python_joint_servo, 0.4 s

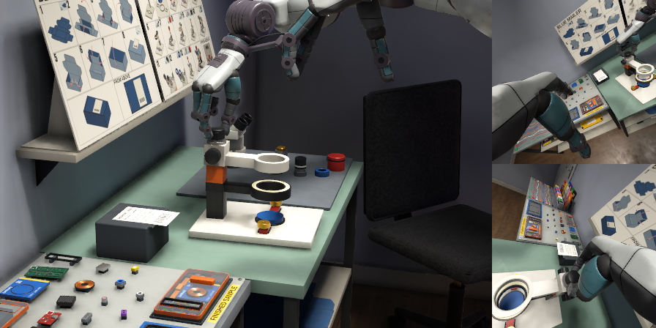R joints 129 22 -106 78 103 -43 -2, 864 77 215, 0 0 -100, 57 82 0, 14, tips 20 34 153, 24 82 154, 9 56 87. L joints 95 88 -34 123 85 -86 35, 568 445 426, 0 0 -100, -100 0 0, 119, tips 22 14 152, 30 -130 154, 6 -130 154. Torso joints 413. Base. Camera 435 1715 662, 21 -93 -30, -98 -22 1
right.servo_j([2.257, 0.389, -1.848, 1.365, 1.800, -0.757, -0.041])
right.gripper.move(0.014)
right.move_thumb(0.020, 0.034, 0.153)
right.move_index(0.024, 0.082, 0.154)
right.move_middle(0.009, 0.056, 0.087)
left.servo_j([1.651, 1.528, -0.600, 2.154, 1.483, -1.503, 0.608])
left.gripper.move(0.119)
left.move_thumb(0.022, 0.014, 0.152)
left.move_index(0.030, -0.130, 0.154)
left.move_middle(0.006, -0.130, 0.154)
torso.move(0.413)
base.move(0.000, 0.000, 0.000)

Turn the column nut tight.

right.servo_j([2.258, 0.388, -1.849, 1.365, 1.801, -0.759, -0.039])
right.gripper.move(0.021)
right.move_thumb(0.014, 0.030, 0.153)
right.move_index(0.031, 0.086, 0.155)
